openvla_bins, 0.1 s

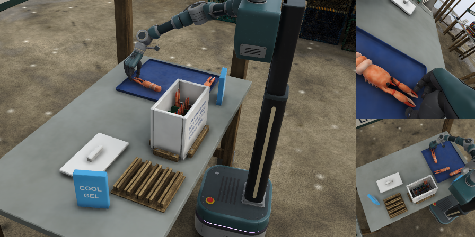R -237 -221 2080, -5 82 57, -59 43 -68, 22, tips 15 21 124, 15 72 125, 6 44 74, -10 40 66, -21 39 60. Base. Camera 1063, 4 -81 -58

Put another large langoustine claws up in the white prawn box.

128 128 128 128 128 128 54 128 129 128 128 126 128 128 128 128 128 128 128 128 128 128 128 128 128
